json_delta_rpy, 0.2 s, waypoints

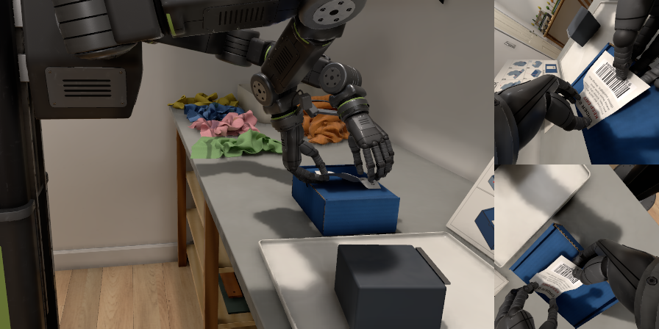R 481 -16 97, 87 -3 -50, -50 -12 -86, 0, tips 9 42 101, 20 49 106, 7 51 109, -10 53 103, -23 59 92. L 568 -21 93, 21 0 -98, -6 100 -2, 36, tips 13 -15 105, 17 -63 105, 3 -64 105, -11 -64 102, -23 -66 92. Base. Camera 120 -913 390, 21 94 -28, 98 -21 3

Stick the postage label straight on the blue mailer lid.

{"right": {"position": {"x": 0.4, "y": 0.0, "z": 1.4}, "rotation": {"roll": 3.2, "pitch": 0.0, "yaw": -0.5}, "grip": 0.01, "thumb": {"thumb_x": 0.0, "thumb_y": -1.0, "thumb_z": 0.0}, "index": {"index_x": 0.0, "index_y": 1.0, "index_z": 0.0}, "middle": {"middle_x": 0.0, "middle_y": 1.0, "middle_z": 0.0}, "ring": {"ring_x": 0.0, "ring_y": 1.0, "ring_z": 0.0}, "little": {"little_x": 0.0, "little_y": 1.0, "little_z": 0.0}}, "left": {"position": {"x": 0.6, "y": -0.3, "z": 7.3}, "thumb": {"thumb_x": -0.5, "thumb_y": 0.1, "thumb_z": 0.2}, "index": {"index_x": 0.0, "index_y": 0.1, "index_z": 0.0}, "middle": {"middle_x": 0.0, "middle_y": -0.3, "middle_z": 0.0}, "ring": {"ring_x": 0.0, "ring_y": 0.2, "ring_z": 0.0}, "little": {"little_x": 0.1, "little_y": -0.5, "little_z": 0.1}}}
